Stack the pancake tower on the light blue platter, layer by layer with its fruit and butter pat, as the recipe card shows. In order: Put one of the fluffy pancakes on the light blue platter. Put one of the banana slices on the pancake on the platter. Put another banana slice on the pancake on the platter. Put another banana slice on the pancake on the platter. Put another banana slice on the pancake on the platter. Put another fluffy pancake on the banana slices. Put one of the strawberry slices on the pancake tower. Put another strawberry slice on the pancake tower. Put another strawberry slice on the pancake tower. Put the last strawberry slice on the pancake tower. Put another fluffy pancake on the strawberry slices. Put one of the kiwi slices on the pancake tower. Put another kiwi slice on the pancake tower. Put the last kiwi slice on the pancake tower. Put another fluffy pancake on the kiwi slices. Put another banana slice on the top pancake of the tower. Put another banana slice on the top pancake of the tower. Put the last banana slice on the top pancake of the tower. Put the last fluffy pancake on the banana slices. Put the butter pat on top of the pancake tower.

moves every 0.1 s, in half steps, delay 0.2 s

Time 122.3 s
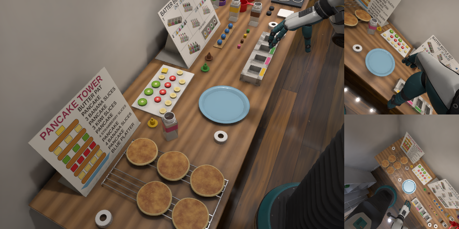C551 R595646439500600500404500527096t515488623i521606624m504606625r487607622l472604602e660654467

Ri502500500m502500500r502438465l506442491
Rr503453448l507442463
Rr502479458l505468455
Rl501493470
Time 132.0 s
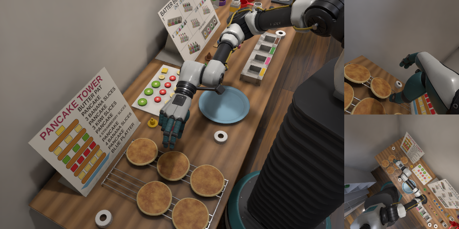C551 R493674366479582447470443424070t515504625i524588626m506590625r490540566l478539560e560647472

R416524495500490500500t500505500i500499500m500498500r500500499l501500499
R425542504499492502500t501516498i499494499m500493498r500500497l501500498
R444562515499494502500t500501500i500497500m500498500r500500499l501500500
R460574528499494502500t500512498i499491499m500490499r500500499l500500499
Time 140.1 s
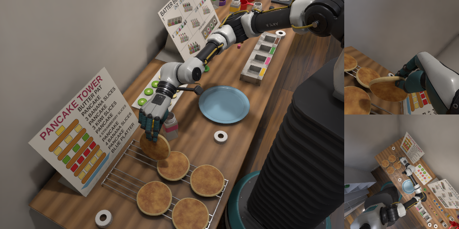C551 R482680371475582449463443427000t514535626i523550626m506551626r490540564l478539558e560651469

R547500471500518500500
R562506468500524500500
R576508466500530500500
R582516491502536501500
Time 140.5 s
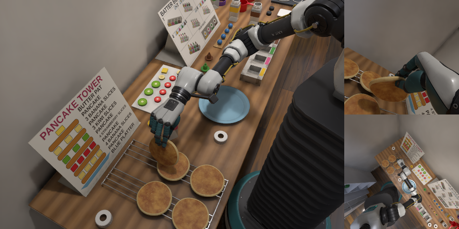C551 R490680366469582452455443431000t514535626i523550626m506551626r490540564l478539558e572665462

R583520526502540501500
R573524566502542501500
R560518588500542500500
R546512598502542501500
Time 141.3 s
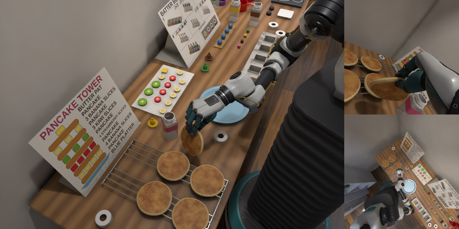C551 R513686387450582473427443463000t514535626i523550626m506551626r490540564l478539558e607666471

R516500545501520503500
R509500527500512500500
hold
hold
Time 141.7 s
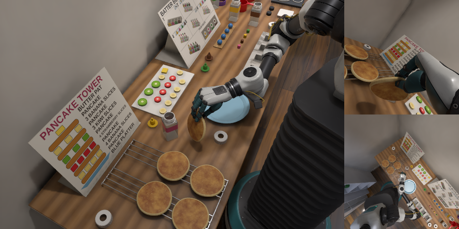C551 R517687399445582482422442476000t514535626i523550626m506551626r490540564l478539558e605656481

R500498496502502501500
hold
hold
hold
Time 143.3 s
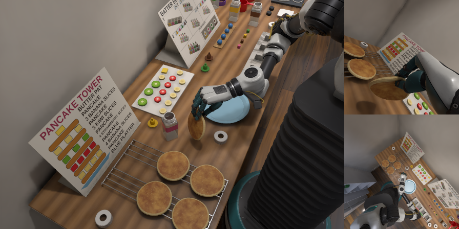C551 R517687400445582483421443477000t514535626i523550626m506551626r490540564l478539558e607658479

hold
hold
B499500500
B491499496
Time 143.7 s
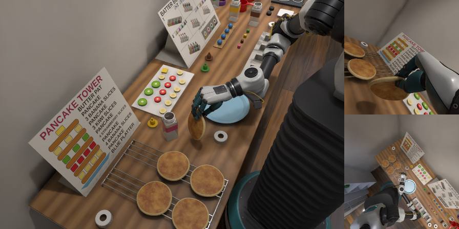C551 R517687400445582483421442477000t514535626i523550626m506551626r490540564l478539558e607658479

B477499489
B461498481
B449498476
B441498472
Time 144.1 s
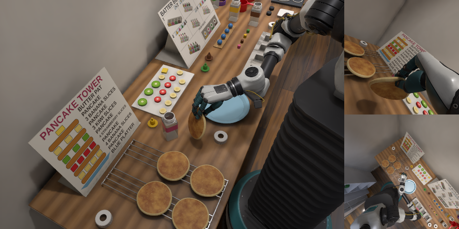C551 R518688403445582485421443478000t514535626i523550626m506551626r490540564l478539558e611658483

B439498471
B443498473
B451498477
B464499482
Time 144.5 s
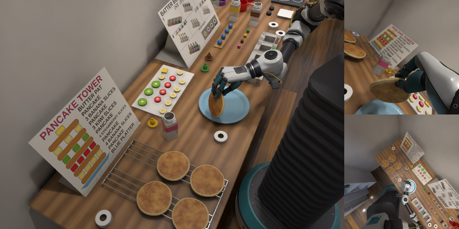C551 R542687431443582489420442485000t514535626i523550626m506551626r490540564l478539558e642658503

B480499490
hold
hold
hold
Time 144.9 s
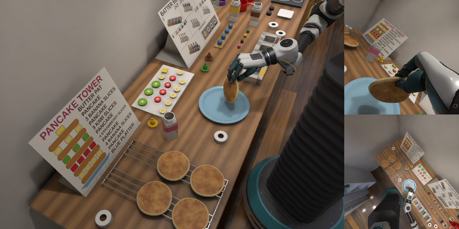C551 R553687444443582491419442488000t514535626i523550626m506551626r490540564l478539558e653659508

hold
hold
hold
hold
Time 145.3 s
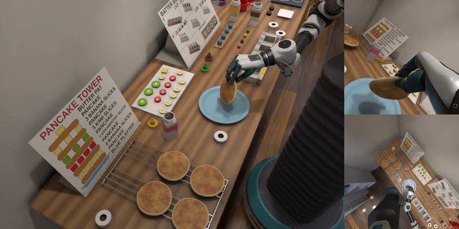C551 R552688443443582491419443488000t514535626i523550626m506551626r490540564l478539558e653658509

hold
hold
hold
hold
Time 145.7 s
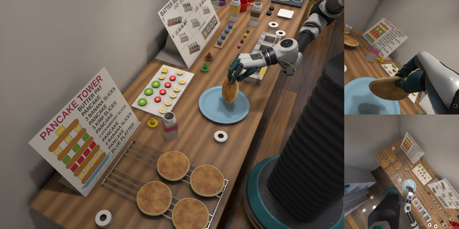C551 R553687443443582491419442488000t514535626i523550626m506551626r490540564l478539558e653658509

hold
hold
hold
hold
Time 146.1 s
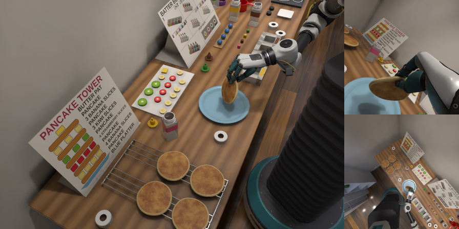C551 R553687443443582491419442488000t514535626i523550626m506551626r490540564l478539558e653658509

hold
R479500492
R460502490
R443504488
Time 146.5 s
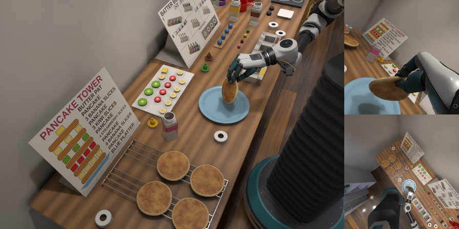C551 R552687443443582491419443488000t514535626i523550626m506551626r490540564l478539558e652658509

R441506489
R441514489
R452524490
R472538493
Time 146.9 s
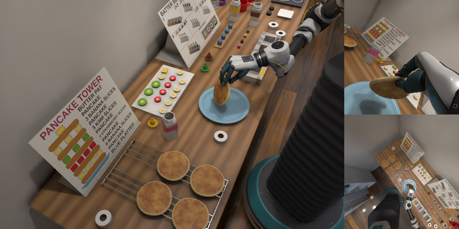C551 R544689442443582491419443488000t514535626i523550626m506551626r490540564l478539558e647662506

R499546497
R524546500
R541542502
R549538504
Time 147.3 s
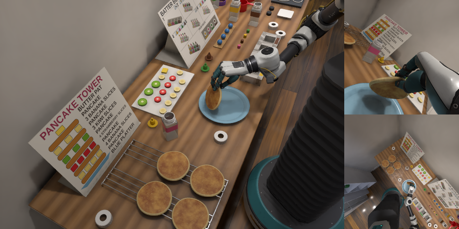C551 R538697441443582491419443488000t514535626i523550626m506551626r490540564l478539558e647668499

R551538504
R547540503
R544544501
R539546501
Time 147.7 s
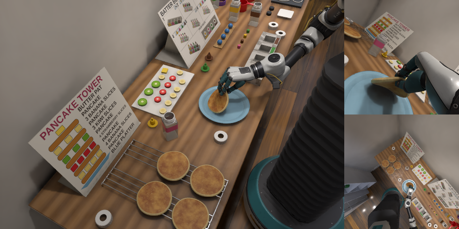C551 R547704442443582492419442488000t514535626i523550626m506551626r490540564l478539558e655666500

R539546503
R532542502
R526536501
R513522500
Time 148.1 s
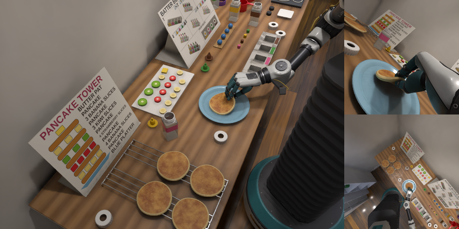C551 R555713443443582492419442488000t514535626i523551626m506551626r490540564l478539558e660665499

R507510499501500498500
hold
R499498497
hold
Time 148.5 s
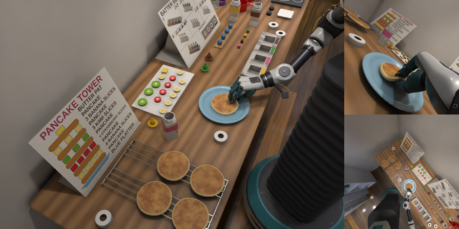C551 R558718444443582492419443488000t514535626i523551626m506551626r490540564l478539558e661665499

Rt501507499i500501500m500498499
Rt501501499i501509501m500505499r500500501l501500501
Rt501494499i500513500m500513499r500500502
Rt500492499i500514500m500514499l500500502
Rt500492499i499506497l500500501
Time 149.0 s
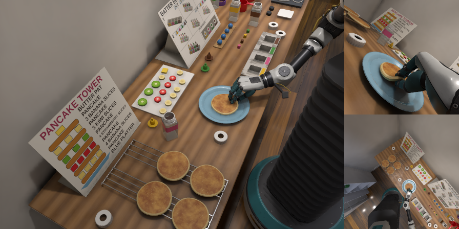C551 R558717444443582492419443488004t515535625i524553627m506554626r490540564l479539558e661665499

Ri500506499
hold
hold
R513490500
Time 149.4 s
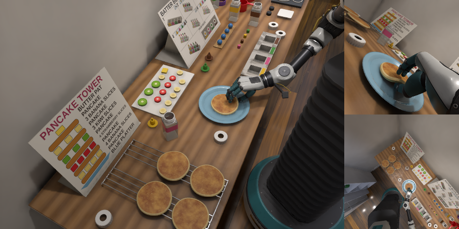C551 R558717444443582492419443488022t515528624i523565625m506566625r490540566l479539560e661665499

R539478503
R549454504
R535430501
R514430498
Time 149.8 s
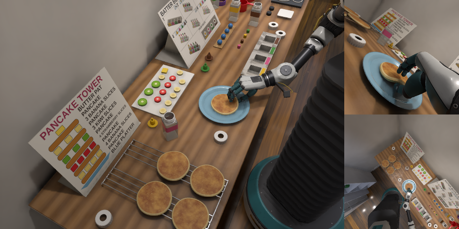C551 R562715445444582492419443488025t515527624i523566625m506566625r490540566l479539560e665662502

R502458496
hold
hold
hold
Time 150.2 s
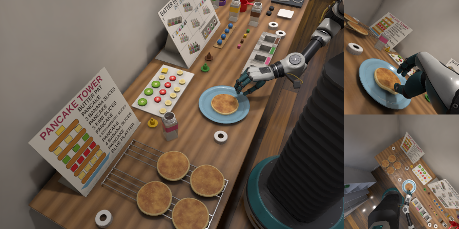C551 R565705445444582492419443488025t515527624i523566625m506566625r490540566l479539560e667658505

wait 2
R499496497
hold
R499496497
hold
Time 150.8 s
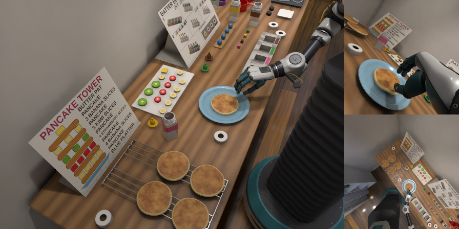C551 R565705445443582492419443488025t515527624i523566625m506566625r490540566l479539560e667658505

hold
Ri500502501
Rt500491502i499512502m499492494
Rt500477502i497525502m499479476
Rt500467500i493532499m500478460
Rt500472497i493526496m501487460
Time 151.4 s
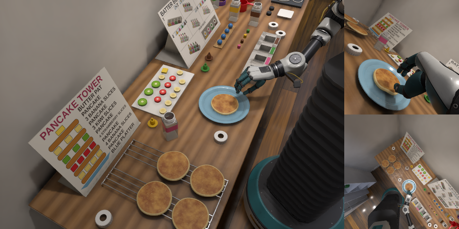C551 R565705445443582492419443488031t515522625i523574627m506561621r490540566l479539560e667658505

Rt500482496m501498478
Rm500499491
Rt500497499m500501495
hold
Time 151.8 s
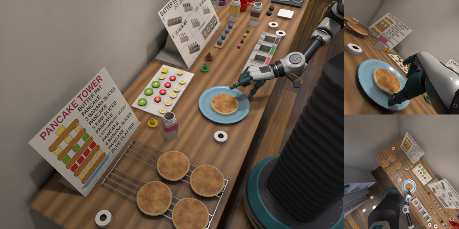C551 R565705445443582492419443488069t515490623i516605624m506543579r490540566l479539560e667658505

hold
hold
hold
R477488507502506496500t500513502i499494502
R451480519502512492500t500516500i499489501
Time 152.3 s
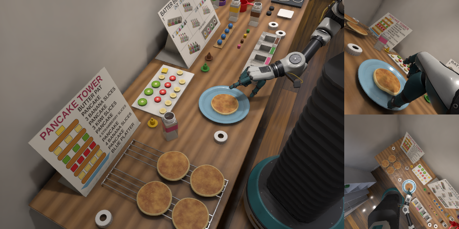C551 R565705445443582492419443488072t515488623i515605624m506544574r490540566l479539560e667658505

R421478531501520485500t500516497i500489501
R406488539501524480500t500511491i500489496
R397496544501528479500t501512484i500489489
R396502546501528479500t501510486i501487483
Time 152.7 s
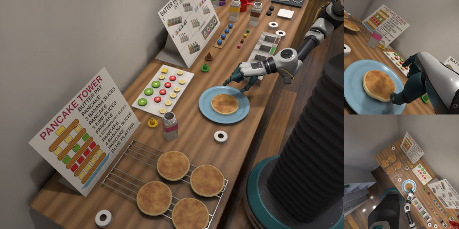C551 R553702451450587497414450497046t515507620i515591625m506544574r490540566l479539560e656660506

R396504546501528479500t500506491i501489486
R393508547501528480500t500504497i501497493
R393510547499528479500t500503499i500497498
R395514547496528480500t500505499i500497499r500500499l500500499
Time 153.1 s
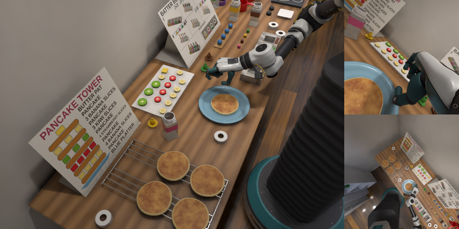C551 R536704459461592504409461511029t516517607i516577608m506544574r490540566l479539560e641662506

R396514546496528480500t500501500i500499500r500501500l501500500
R395514547496528480500t501504499i501496499m500500499r500500499l500500499
R395514547496528480500t500499500i500500501m500499500r500500501l500500501
R397514548493528481500
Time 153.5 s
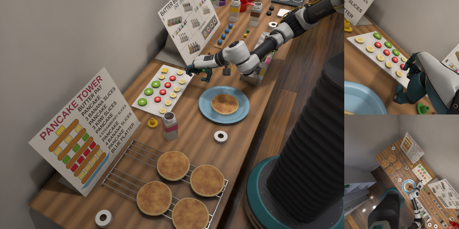C551 R514707469477597507408476530024t516520606i516574607m506544574r490540566l479539559e619666498

R394516549493528481500m500500501
R397516548493528483500
R409518541492524485500
R423518536493522488500i500500499
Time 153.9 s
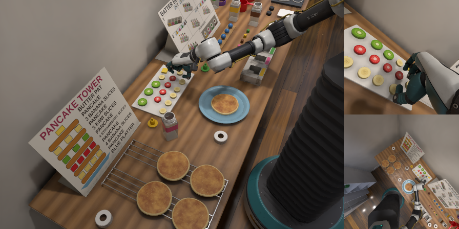C551 R495711478490599505412489547024t516520606i516574608m506544575r490540566l478539560e601666483

R436520532494518490500
R448526526495516493500
R463532518496510494500
R480524508499506497500
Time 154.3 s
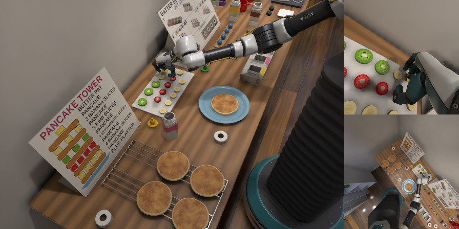C551 R482716484499600501418498558025t516520606i516574607m506544575r490540566l478539560e584660468

hold
hold
R506496501
hold
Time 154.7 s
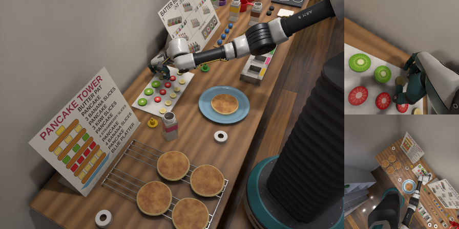C551 R478719485500600500420500560025t516520606i516574607m506544575r490540566l478539560e578655463

hold
hold
R506494501
R509494500
hold
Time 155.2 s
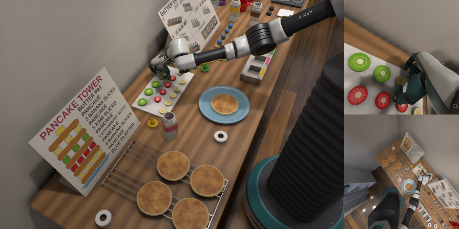C551 R479719485500600500420500560025t516520606i516574607m506544575r490540566l478539560e579656463

hold
R504494500
hold
R504498500
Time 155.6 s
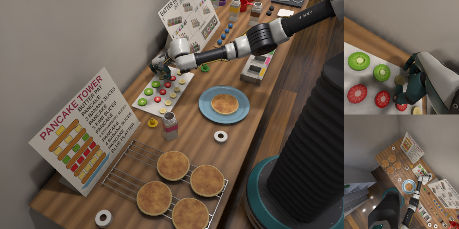C551 R479719486500600500420500560025t516520606i516574607m506544575r490540566l478539560e579656463

R506510501
R509520500
R509520500
R505512498500500500500
hold
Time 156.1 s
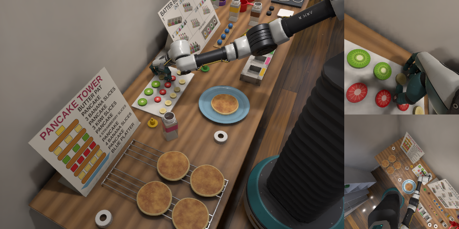C551 R480723486500600500420500560025t516520606i516574607m506544575r490540566l478539560e579656462

hold
Ri500500501
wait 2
R507498499t501504500i501495500
R507496499
hold
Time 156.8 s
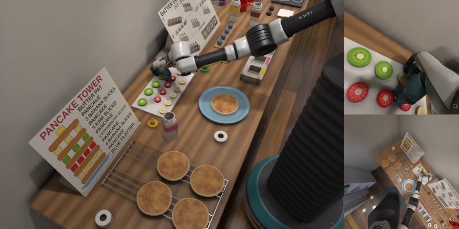C551 R480723486500600500420500560024t516520606i516574607m506544575r490540566l478539560e579656462

Ri500496501
Rt500502500i500496501
Rt500502501i500496501
Rt500503500i500495500
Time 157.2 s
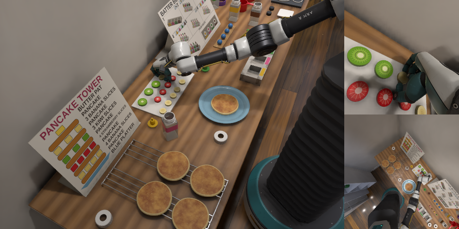C551 R480723486500600500420500560017t517524606i517568607m506544575r490540566l478539560e579656462

Rt501504500i501495500
Rt501504500i501495500
Rt501505500i501495500
R511484496t500501499i500499499m500500499r500500499l501500499
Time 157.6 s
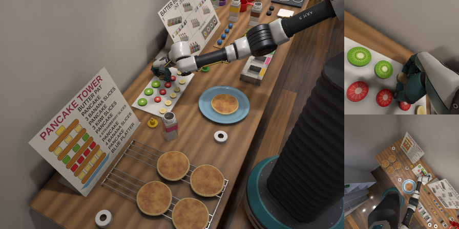C551 R480723486500600500420500560014t517526607i517565608m506544575r490540566l478539560e579656462

R520464492500498500500t500501499i500498499
R532448484500496500500m500500498r500500498
R552452474500492500500l500500499
R570468465500490500500
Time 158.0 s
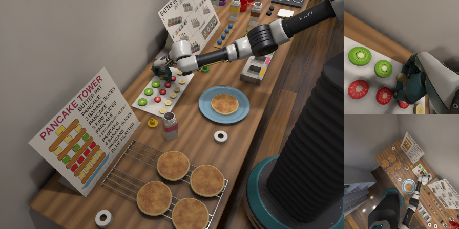C551 R482720485500600500419500559013t517526607i518564608m506544574r490540566l479539559e584660468

R585480456500488500500
R598484447498486499500
R610486442498484499500
R615490440499482497500
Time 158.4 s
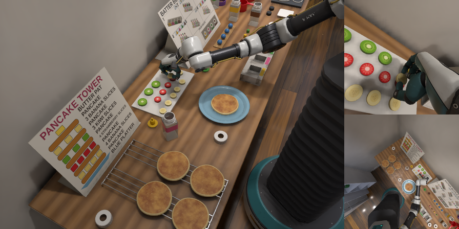C551 R495714478499600501416499554013t518526607i518564608m506544573r490540564l479539558e599666481

R614492437499482497500
R614492437499482497500
R614492437498482499500
R614494437498484499500
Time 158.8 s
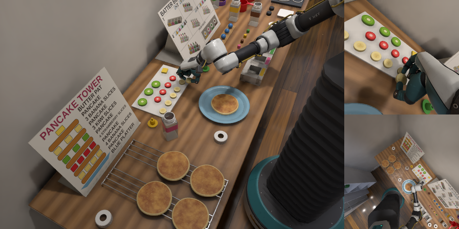C551 R516713468500600500410500544013t518526607i518564608m506544573r490540564l479539558e614669491

R614500437500484500500
R609512439501484498500
R594526447501486498500
R557540465498490499500
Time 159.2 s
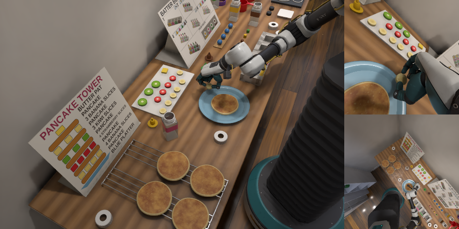C551 R538713457500600500406499534013t518526607i518564608m506544573r490540564l479539558e631673491

R526540483
R504528495
hold
hold
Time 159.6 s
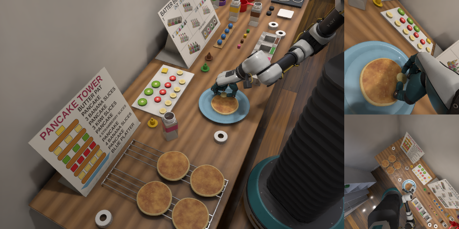C551 R548720451500600500404500529013t518526607i518564608m506544573r490540564l479539558e641677485

hold
hold
hold
hold
